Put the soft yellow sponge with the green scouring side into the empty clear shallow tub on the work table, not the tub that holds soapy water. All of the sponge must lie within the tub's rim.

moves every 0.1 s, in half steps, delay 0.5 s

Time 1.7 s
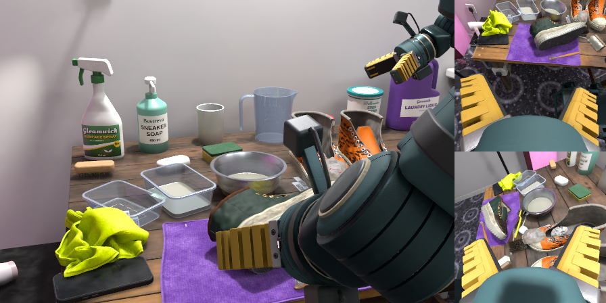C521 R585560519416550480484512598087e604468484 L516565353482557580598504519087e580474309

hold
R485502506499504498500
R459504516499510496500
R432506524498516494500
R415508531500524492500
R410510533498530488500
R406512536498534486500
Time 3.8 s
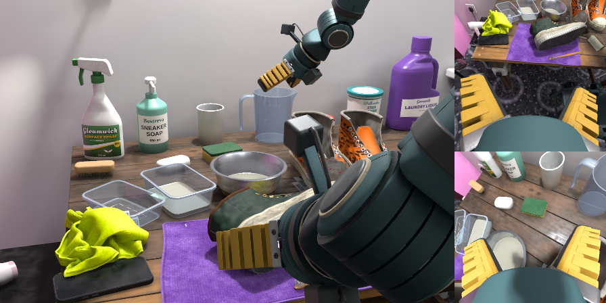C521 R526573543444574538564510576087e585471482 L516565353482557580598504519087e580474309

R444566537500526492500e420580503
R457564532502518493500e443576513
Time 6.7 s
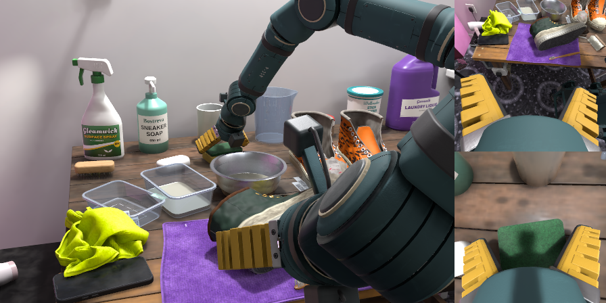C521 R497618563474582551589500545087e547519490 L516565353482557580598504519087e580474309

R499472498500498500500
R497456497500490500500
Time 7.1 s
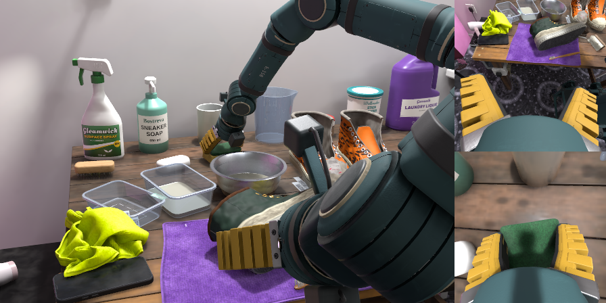C521 R497618563474582552589500545064e547519490 L516565353482557580598504519087e580474309

R490450486499472498500
R488452481500472500500
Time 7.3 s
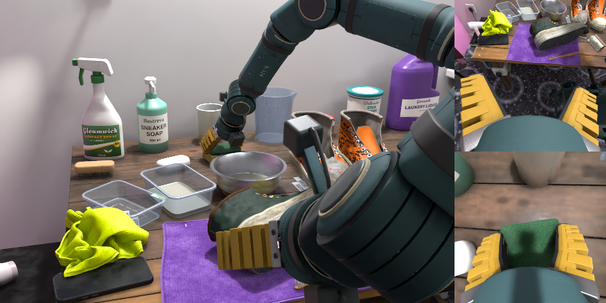C521 R497616563474582551589500545063e548516490 L516565353482557580598504519087e580474309

R487456477500474500500
R489474484500484500500
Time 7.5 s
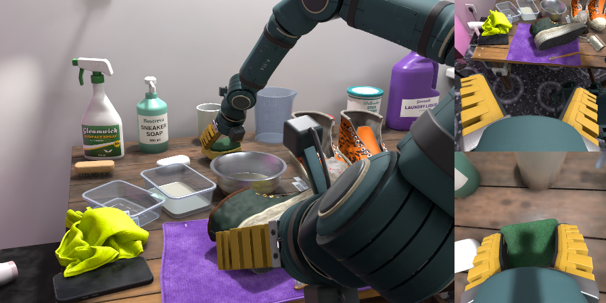C521 R497613562472582551588500548063e550514491 L516565353482557580598504519087e580474309

hold
R498502501
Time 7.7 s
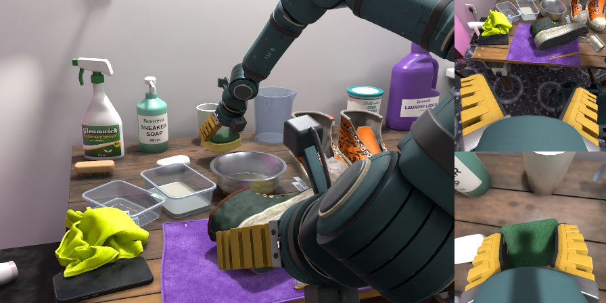C521 R496607561469582548584500555063e554509493 L516565353482557580598504519087e580474309

hold
R499498496500498500500
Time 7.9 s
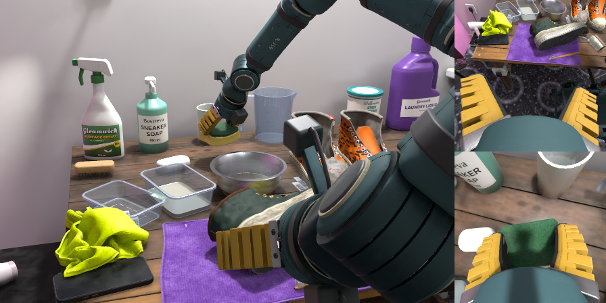C521 R495600559463582544576500565063e560503495 L516565353482557580598504519087e580474309

R487494477499486498500e504494501
R473490458499474498500e514490504
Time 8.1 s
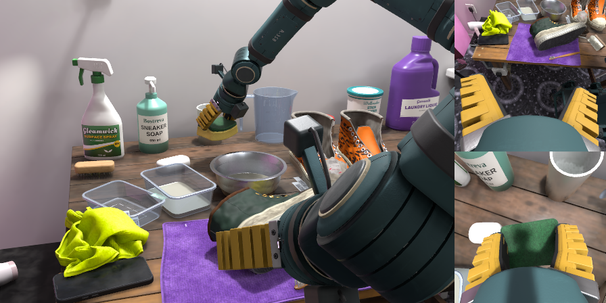C521 R494598558461582543573499568063e561503496 L516565353482557580598504519087e580474309

R465486446500466500500e520492511
R464488444499462498500e524498516
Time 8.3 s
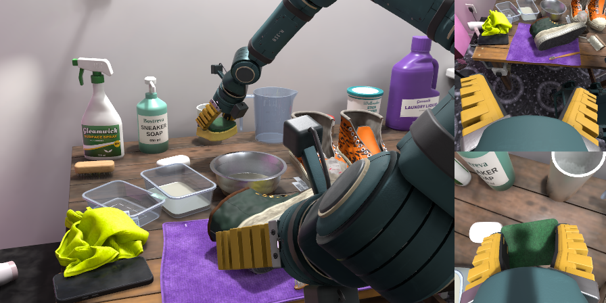C521 R494598558461582542573499568063e562503496 L516565353482557580598504519087e580474309

R461490441499462498500e524506518
R461492439498462499500e523512520
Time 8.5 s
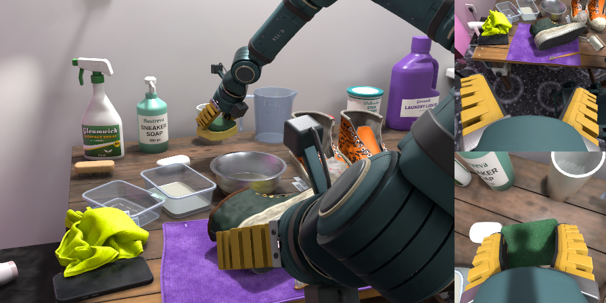C521 R494598557461582542572499569063e562502496 L516565353482557580598504519087e580474309

R461492439498462499500e521516521
R459492441500460500500
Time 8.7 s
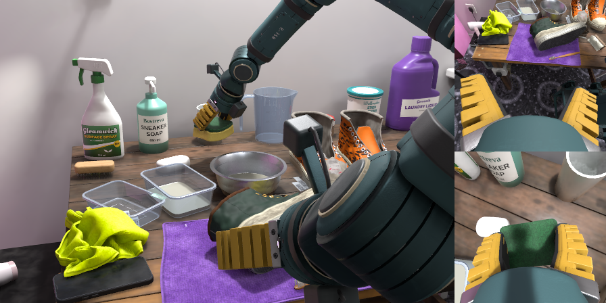C521 R491597553458582538566499575063e563502496 L516565353482557580598504519087e580474309

R461494441500462500500
R461496441499462498500
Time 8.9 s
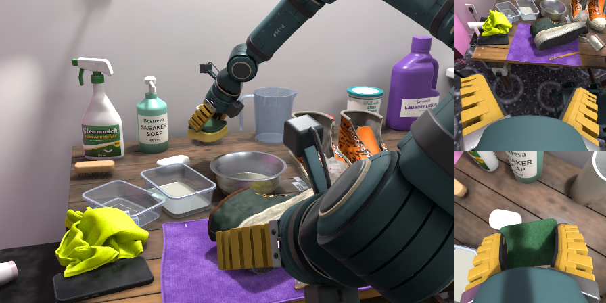C521 R487596547453582533555498583063e565501497 L516565353482557580598504519087e580474309

R461496441499462498500
R461498439498462499500
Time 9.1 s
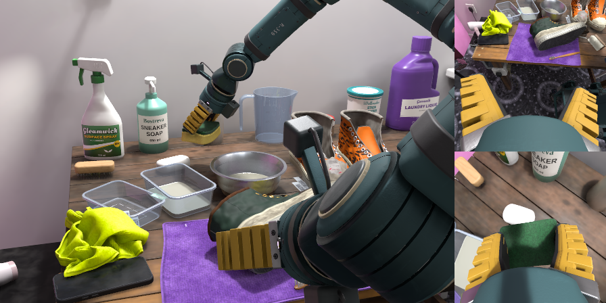C521 R483595541450583526544499590063e567502499 L516565353482557580598504519087e580474309

R461498441498462501500
R461498439500462500500
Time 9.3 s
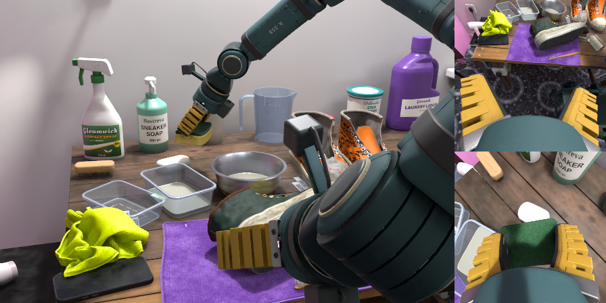C521 R478594533447583516527498596063e569505502 L516565353482557580598504519087e580474309

R464500442499462498500
R461500439499462498500
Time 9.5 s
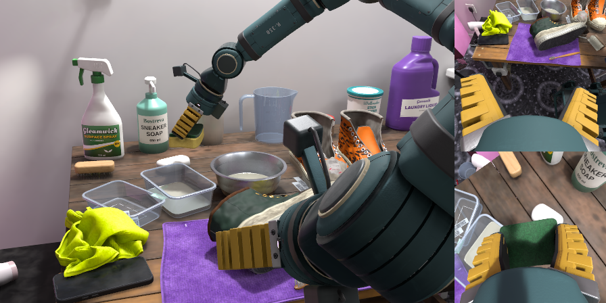C521 R475593528446583511517498599063e570507503 L516565353482557580598504519087e580474309

R461504441499462498500
R461506441500462500500
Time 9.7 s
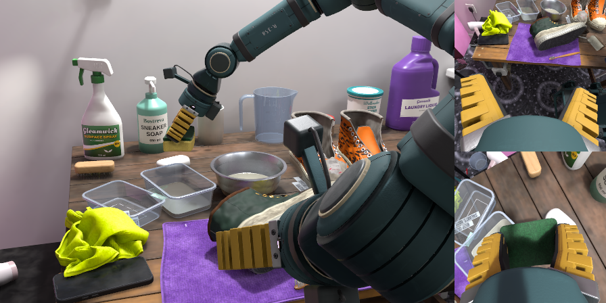C521 R471593522445584503503498600063e569511504 L516565353482557580598504519087e580474309

R461508441499462498500
R461510439499462498500
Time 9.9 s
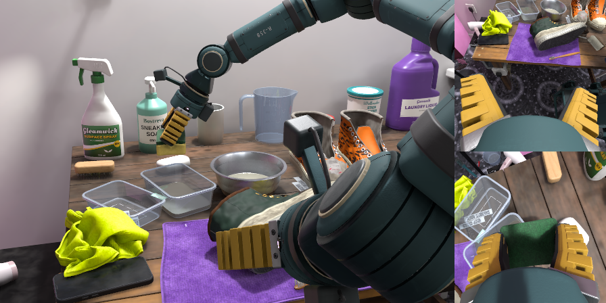C521 R467593515446584496489498599063e568515505 L516565353482557580598504519087e580474309

R461514439499462498500
R463520440500462500500
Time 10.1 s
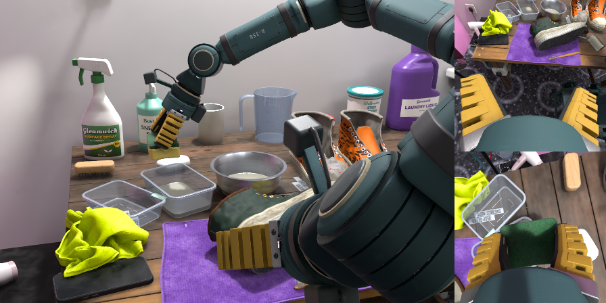C521 R462593507448584486472499596063e564521505 L516565353482557580598504519087e580474309

R464526444500462500500
R469536453499466498500
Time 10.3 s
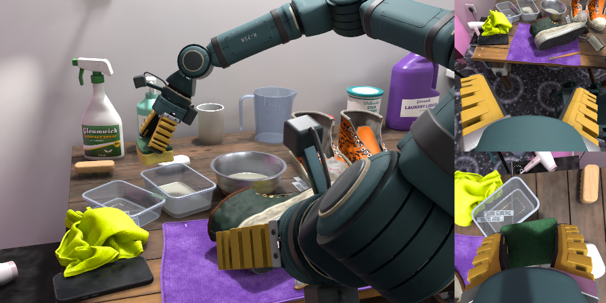C521 R459593503450584481462499593063e563524504 L516565353482557580598504519087e580474309

R476548461499474498500
R484558475500484500500
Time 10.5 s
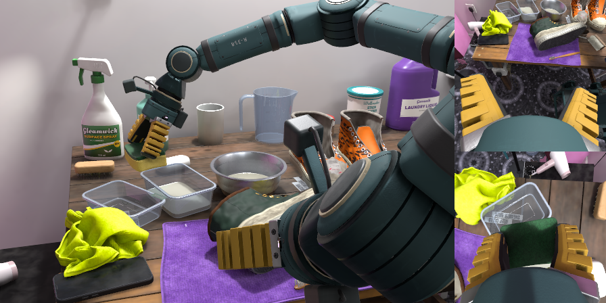C521 R455594496454585474450499586063e558528502 L516565353482557580598504519087e580474309

R492558488500492500500
R498548499
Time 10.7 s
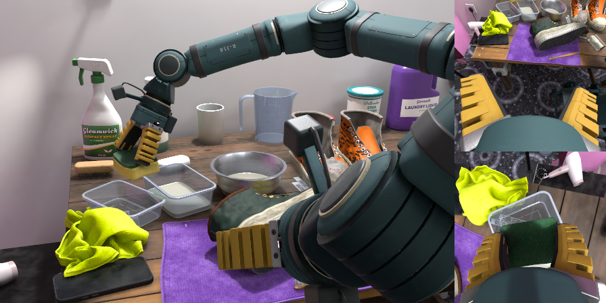C521 R451596490458585467438500578063e553534498 L516565353482557580598504519087e580474309

R500536500
R501528502
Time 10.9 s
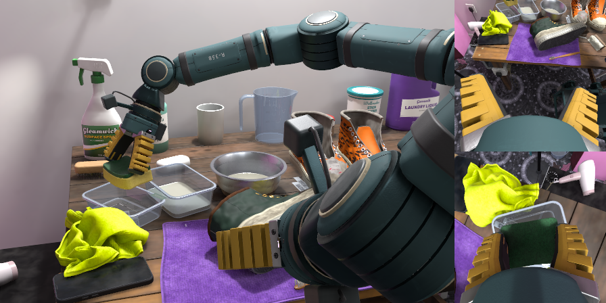C521 R447601484465585461426500568063e545542492 L516565353482557580598504519087e580474309

R500516500
hold
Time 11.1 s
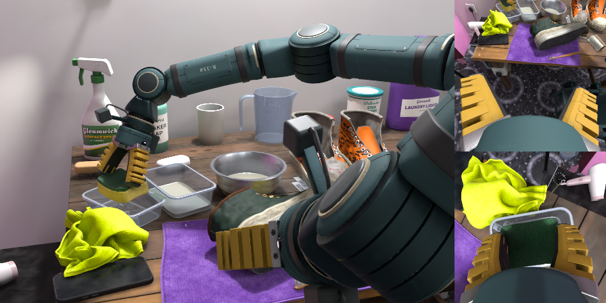C521 R446606482466585460424500564063e544545490 L516565353482557580598504519087e580474309

hold
hold
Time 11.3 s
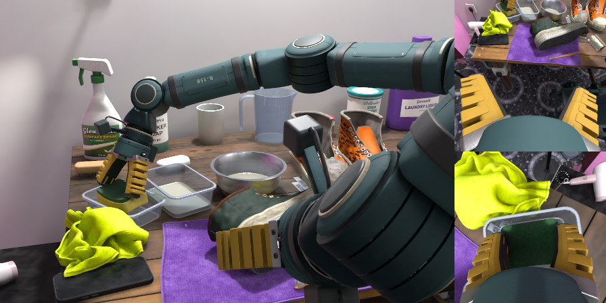C521 R445611481467585459423501564063e542549488 L516565353482557580598504519087e580474309

R500500500500500500525
hold
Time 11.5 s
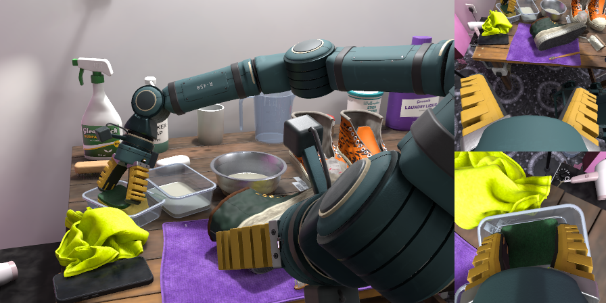C521 R446614481467585459423501564063e542551487 L516565353482557580598504519087e580474309

hold
hold
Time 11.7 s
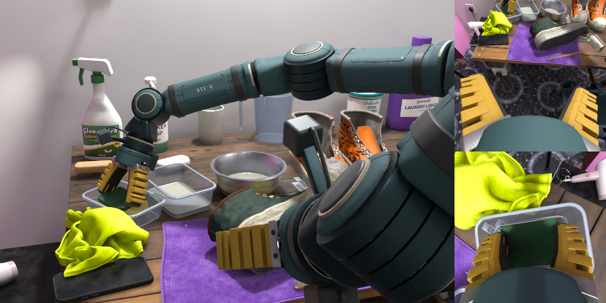C521 R445615481467585459423500564063e542551487 L516565353482557580598504519087e580474309

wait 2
R500498500
R500484500
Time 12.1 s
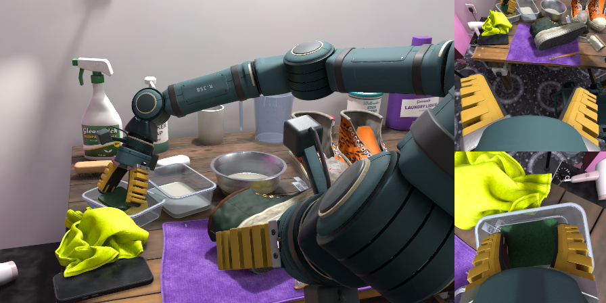C521 R446615481467585459423500564063e542551487 L516565353482557580598504519087e580474309

R502468501
R504452505
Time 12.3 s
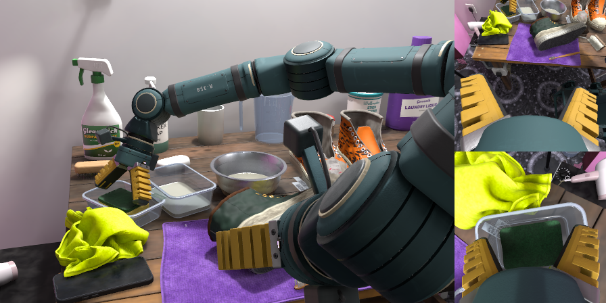C521 R446615481467585459423500564087e542551487 L516565353482557580598504519087e580474309

R506440507
R507428510
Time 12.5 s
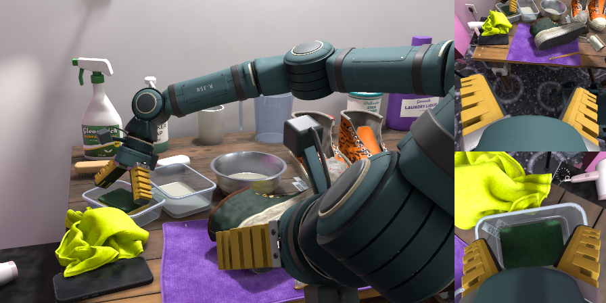C521 R446615481467585459423500564087e542551487 L516565353482557580598504519087e580474309

R512424513
R513428517
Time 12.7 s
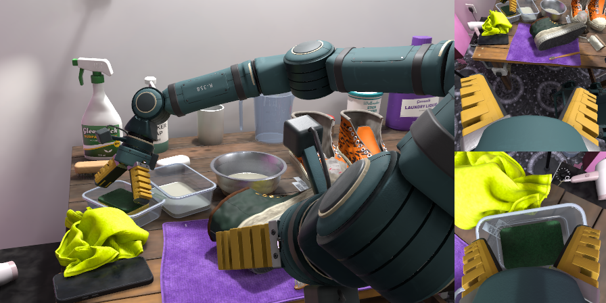C521 R445614481467585459423500564087e542550488 L516565353482557580598504519087e580474309

R513436517
R513448517
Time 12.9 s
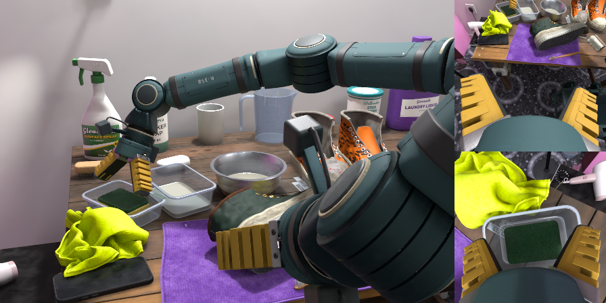C521 R446609482467585459423500564087e543547489 L516565353482557580598504519087e580474309

R513458515
R507476510
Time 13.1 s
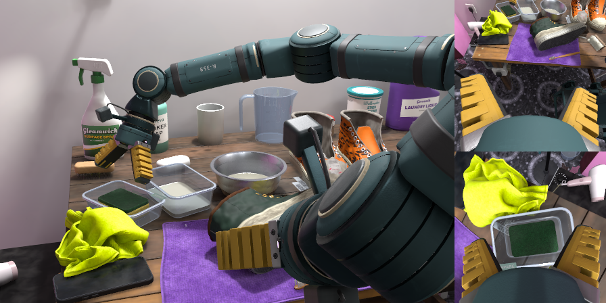C521 R447602483467585460423500564087e545542491 L516565353482557580598504519087e580474309

R503492503
hold
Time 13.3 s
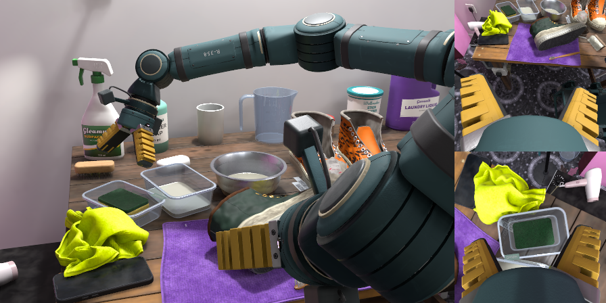C521 R448592485467585460423500564087e548535494 L516565353482557580598504519087e580474309

hold
hold
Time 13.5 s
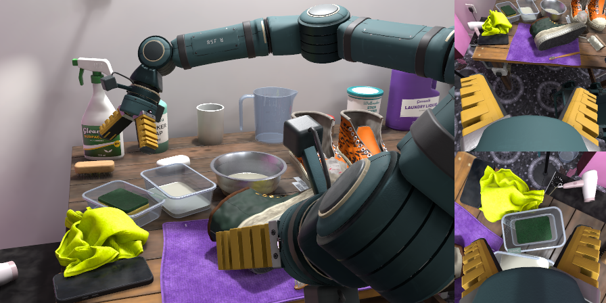C521 R450588486467585460423500564087e549534495 L516565353482557580598504519087e580474309

hold
hold
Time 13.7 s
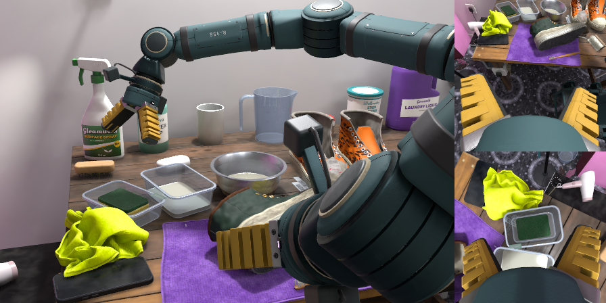C521 R451585487467585459423500564087e550532496 L516565353482557580598504519087e580474309

hold
hold
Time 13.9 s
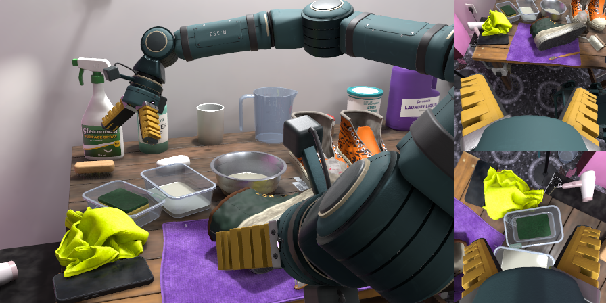C521 R451585487467585459423500564087e550532496 L516565353482557580598504519087e580474309

hold
hold
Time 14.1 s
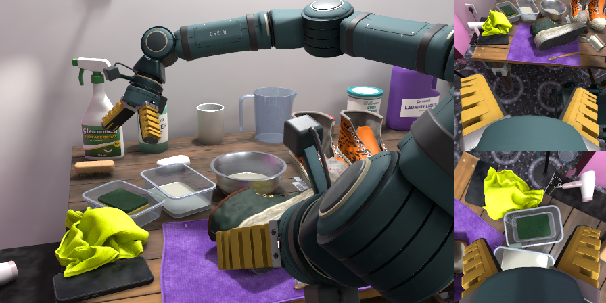C521 R451585487467585459423500564087e550532496 L516565353482557580598504519087e580474309

hold
hold
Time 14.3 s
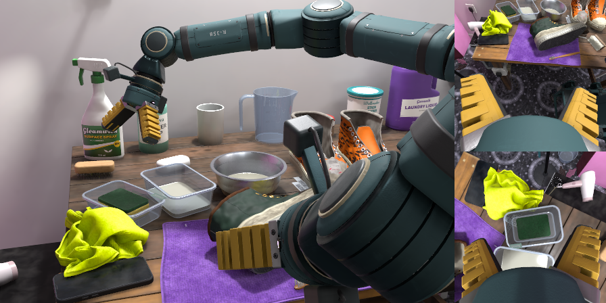C521 R451585487467585459423500564087e550532496 L516565353482557580598504519087e580474309

hold
hold
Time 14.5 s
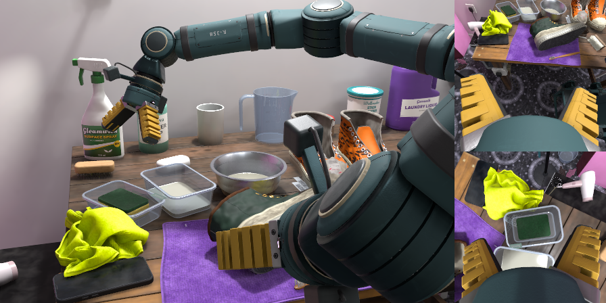C521 R451585487467585459423500564087e550532496 L516565353482557580598504519087e580474309

done
